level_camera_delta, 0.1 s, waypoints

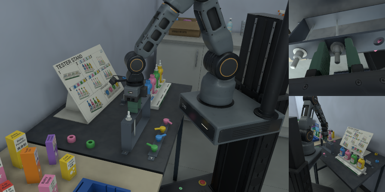R -28 463 851, 1 100 0, 29 0 96, 30. Base. Camera 609, 1 44 90, 100 -2 0

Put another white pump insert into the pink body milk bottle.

R500501500501500501478 B500500500
